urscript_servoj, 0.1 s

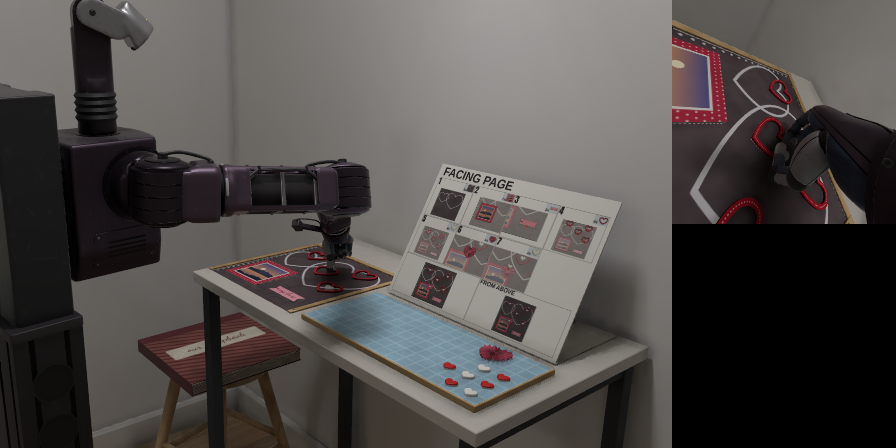R joints 87 23 -110 80 72 -34 29, 589 7 14, 1 1 -100, 76 65 2, 9, tips 15 24 90, 15 53 92, 5 38 54, -9 35 48, -18 35 44. Torso joints 597. Base. Camera -481 -1122 564, 67 69 -27, 72 -69 1
servoj([1.5190, 0.4002, -1.9119, 1.3974, 1.2547, -0.5880, 0.5120])
rq_move(228)
set_thumb([0.015, 0.024, 0.090])
set_index([0.015, 0.053, 0.092])
set_middle([0.005, 0.038, 0.054])
set_ring([-0.009, 0.035, 0.048])
set_little([-0.018, 0.035, 0.044])
set_torso([0.597])
set_base([0.000, 0.000, 0.0000])

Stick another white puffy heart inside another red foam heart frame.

servoj([1.5093, 0.3320, -1.9058, 1.3132, 1.2906, -0.5870, 0.4827])
rq_move(255)
set_thumb([0.015, 0.028, 0.089])
set_index([0.016, 0.049, 0.090])
set_middle([0.005, 0.037, 0.054])
set_ring([-0.008, 0.035, 0.049])
set_base([0.000, 0.000, -0.0002])
